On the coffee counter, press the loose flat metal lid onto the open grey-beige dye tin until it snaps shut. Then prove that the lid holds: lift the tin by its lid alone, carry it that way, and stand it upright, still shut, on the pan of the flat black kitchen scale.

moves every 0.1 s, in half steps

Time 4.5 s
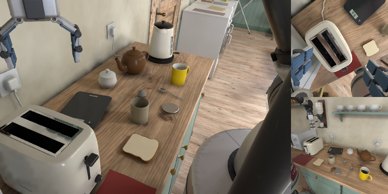C535 R446558363500600500593500536120e520474333

R500500500500500500472
R508502508
R522508518
R540514534
R554518546
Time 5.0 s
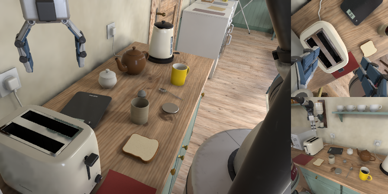C535 R452560367500600500593500536094e523473334

R566520558
R576524568
R582526572
R586528576
R586528574
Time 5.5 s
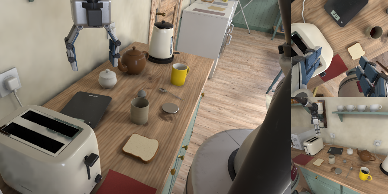C535 R469565382499600500593501536092e532470339

R588528576
R588528576
R586526576
R584528574
R586528574
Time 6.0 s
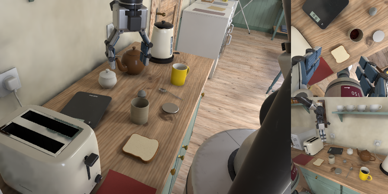C535 R493573403499600500593501536092e539470346

R584530574
R584532576
R582536574
R582542572
R578550570
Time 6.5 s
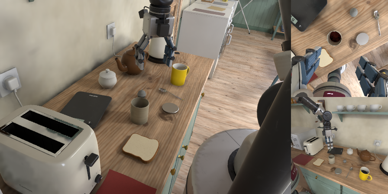C535 R512581420499600500593501536092e544474357

R576558566
R572568564
R568576560
R558584552
R550590546
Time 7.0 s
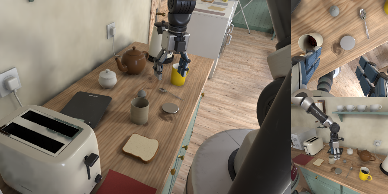C535 R532601436500600499593501536092e549484373

R538588536
R528582526
R520568518
R514552512
R508532508
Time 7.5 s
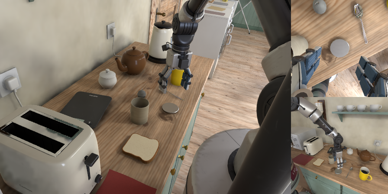C535 R538618441500600500593500536092e551496384

hold
hold
hold
hold
R500514500
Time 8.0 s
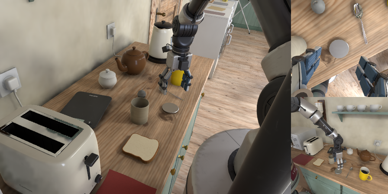C535 R538619442500600500593500536092e551497385

R500530500
R498548498
R498558498
R498564498
R500566498
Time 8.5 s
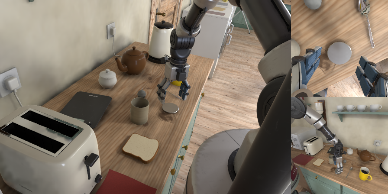C535 R538632441500600500593500536092e549504389

R500558498
R500548500
R500532500
R500524500
R500512500
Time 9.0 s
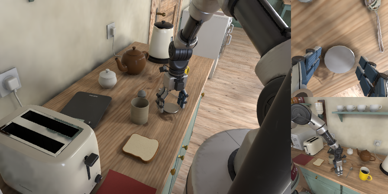C535 R538642441500600500593500536092e548512393

hold
hold
hold
R500500500500500500466
hold
hold
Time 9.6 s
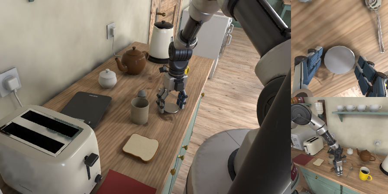C535 R538642441500600500593500536083e548512393

hold
hold
hold
hold
hold
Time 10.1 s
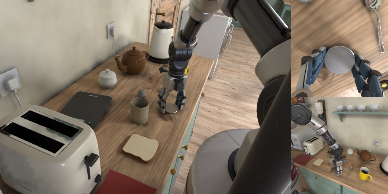C535 R538642441500600500593500536073e548512393

R500492498
R498474498
R494454498
R492436496
R490420494
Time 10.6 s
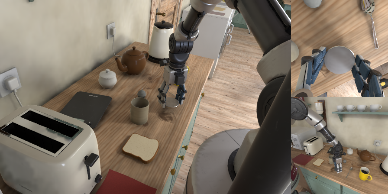C535 R537632441500600500593500536073e548506390

R488406494
R478400490
R464404480
R444422470
R424450460
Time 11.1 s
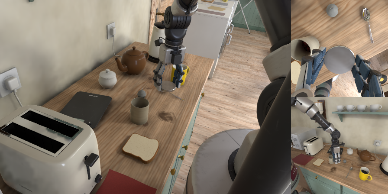C535 R528610436500600501593500536073e547491379

R412476452
R410492450
R420498454
R430500462
R444500472
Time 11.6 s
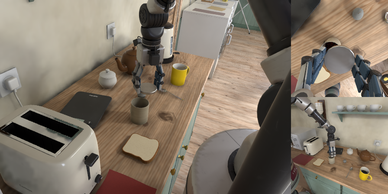C535 R507608425500600500593499536073e536488372

R456500478
R474500486
R488500494
hold
hold
hold
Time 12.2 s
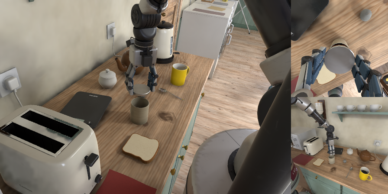C535 R503608422500600500593500536073e533488370

R502516498
R502534496
R502548496
R500548496
R500540498
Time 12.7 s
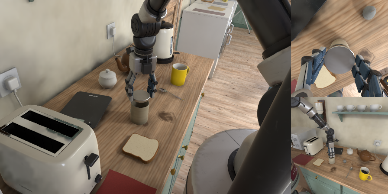C535 R503616422500600500593500536073e531492373

R502532498
R502522500
R500516500
R498510500
R500514500
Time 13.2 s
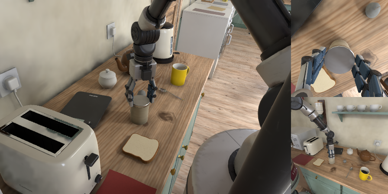C535 R503621422500600500593500536073e530495375

R500518500
R500522500
hold
R500522500
hold
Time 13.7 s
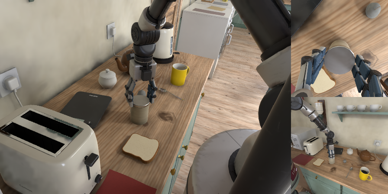C535 R503621422500600501593500536073e530495375

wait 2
R500514500
R500510500
R500504500
R500500500
hold
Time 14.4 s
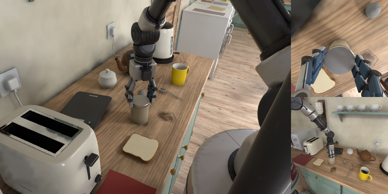C535 R503621422500600500593500536073e530495375

hold
R500500500500500500511
hold
hold
hold
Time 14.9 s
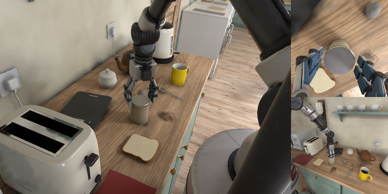C535 R503621422500600500593500536084e530495375

R500498500
R500490500
R500482500
R500478500
R500482500
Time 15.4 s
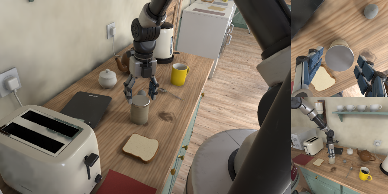C535 R503618422500600500593500536084e531493374

R500490500
hold
hold
R500500500500500500462
hold
hold
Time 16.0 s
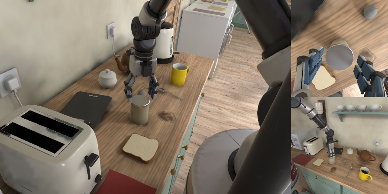C535 R503617422500600500593500536080e531492374

hold
hold
hold
hold
hold
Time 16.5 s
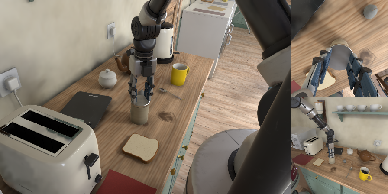C535 R503617422500600500593500536046e531492374

hold
R500506500
R500512500
R500516500
R500516500
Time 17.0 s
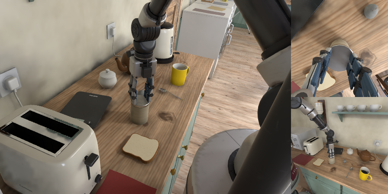C535 R503618422500600500593500536046e531493374

R500522500
R500528500
R500534500
R500538500
hold
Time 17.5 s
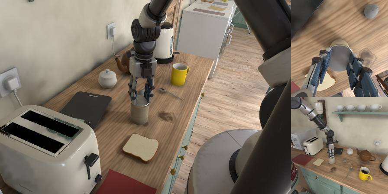C535 R503618422500600501593500536047e531494375

R500536500
R500526500
R500514500
R500502500
R500492500
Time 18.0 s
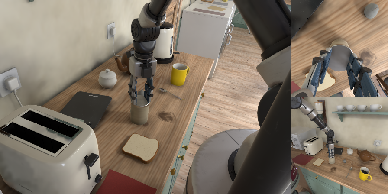C535 R503618422500600500593500536046e531493374

hold
R500494500
R500498500
hold
hold
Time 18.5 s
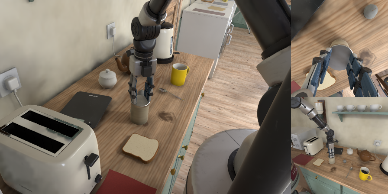C535 R503617422500600500593500536046e531492374

R500500500500500500539
hold
hold
hold
hold
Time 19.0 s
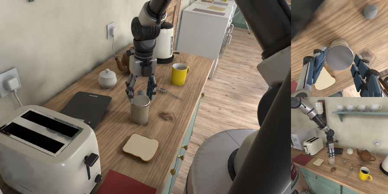C535 R503617422500600500593500536073e531492374

hold
hold
hold
hold
R500506500
R500514500
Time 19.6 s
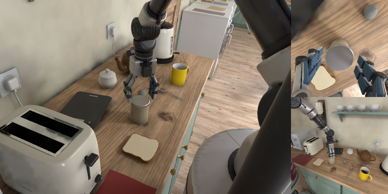C535 R503617422500600500593500536085e531493374

R500518500
R500518500
R500512500
hold
hold
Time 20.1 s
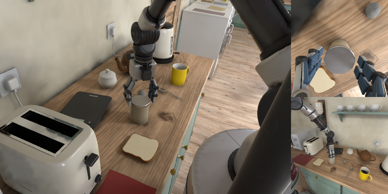C535 R503621422500600500593500536085e530495375

R500500500500500500473
hold
hold
hold
hold
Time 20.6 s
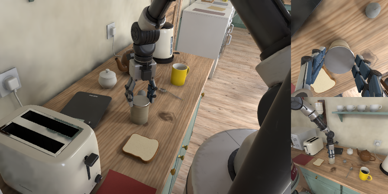C535 R503621422500600500593500536073e530495375

hold
R500498500
R500486500
R500466500
R490444502
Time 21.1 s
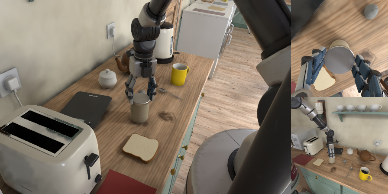C535 R503617422500600500593500536073e531493374

R478432504
R448440510
R418460516
R396482520
R390494523
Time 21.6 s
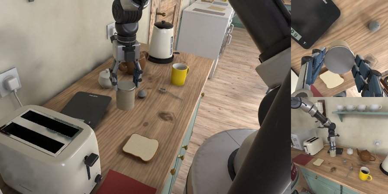C535 R486606425501600500593499536073e526493371

R390500523
R390500523
R394502522
R400504520
R416514518
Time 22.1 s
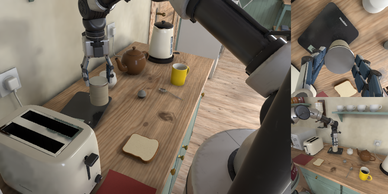C535 R462606430501600500593499536073e512511374

R432524514
R458530510
R480530506
R496520502
R500510500
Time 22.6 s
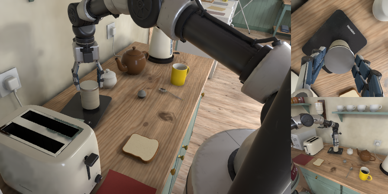C535 R452613432500600500593500536073e507525376

hold
hold
R500506500
R500512500
R500516500
R500512500
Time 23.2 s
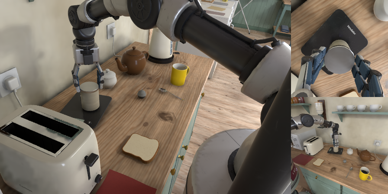C535 R452615432500600500593500536073e506526376

R500510500
R500508500
hold
hold
R500502500500500500527
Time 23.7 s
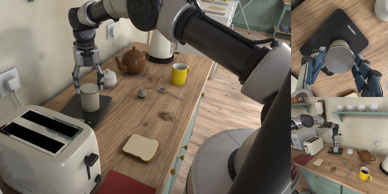C535 R452616432500600500593500536073e506527376

hold
hold
hold
R500500500
hold
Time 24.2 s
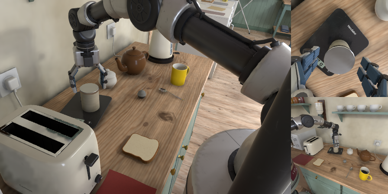C535 R452617432500600500593500536100e506527376

R500498500
R500486500
R500470500
R502452498
R506442494
